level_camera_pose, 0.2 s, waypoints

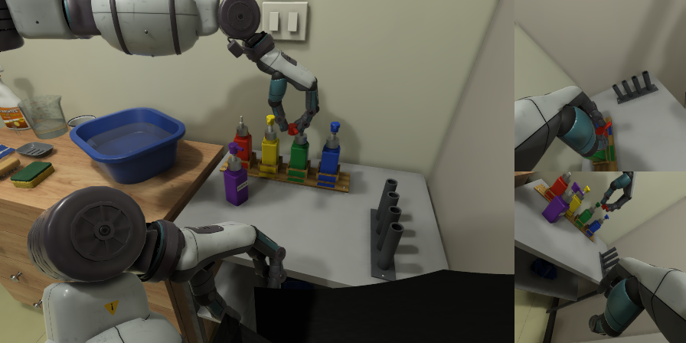R -19 395 248, 35 92 -17, 68 -12 72, 50, tips 22 23 154, 30 93 155, 6 93 154. L 77 292 622, 1 100 1, -100 1 3, 14, tips 22 -40 153, 30 -77 155, 6 -73 154. Base. Camera 1306, -1 57 82, 100 2 0
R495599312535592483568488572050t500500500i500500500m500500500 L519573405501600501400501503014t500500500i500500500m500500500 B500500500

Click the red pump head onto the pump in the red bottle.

Ri500499500 L511572415500600500402500520000t502487497i500509497m499505499
